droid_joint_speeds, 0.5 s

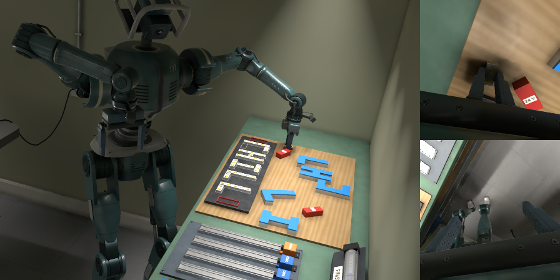R joints -30 133 38 110 -56 78 -138, 406 -264 288, 0 0 -100, 0 -100 0, 110. L joints 89 115 -113 86 -88 66 24, 163 667 27, -1 -1 -100, 80 -59 0, 18. Torso joints 449. Base. Camera 1643 -891 977, -72 55 -42, 56 82 12

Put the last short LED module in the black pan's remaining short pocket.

[0.00, 0.00, 0.00, 0.00, 0.00, 0.00, 0.00, 0.00, -0.04, 0.02, 0.11, 0.04, -0.02, 0.08, 0.02, 0.90, 0.000, 0.000, 0.000, 0.000]
